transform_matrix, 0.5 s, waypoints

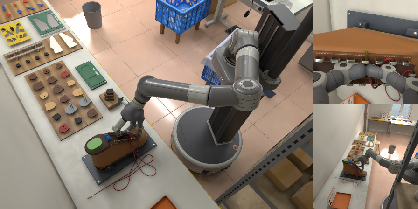R 715 262 151, 50 33 -80, -70 -39 -60, 0, tips 0 -11 158, 30 113 167, 0 9 160, -30 105 171. Base. Camera 701 771 1128, -16 -55 -82, -98 21 5
matrix: 0.509 -0.699 0.503 0.715 -0.860 -0.387 0.332 0.262 -0.037 -0.602 -0.798 0.151; gripper: 0.000; thumb: 0.000 -0.011 0.158; index: 0.030 0.113 0.167; middle: 0.000 0.009 0.160; ring: -0.030 0.105 0.171
base: 0.000 0.000 0.000

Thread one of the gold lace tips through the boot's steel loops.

matrix: 0.470 -0.693 0.546 0.716 -0.881 -0.402 0.248 0.260 0.048 -0.598 -0.800 0.151; thumb: 0.000 -0.008 0.156; middle: 0.000 0.003 0.157; ring: -0.030 0.104 0.171
base: 0.000 0.000 -0.001
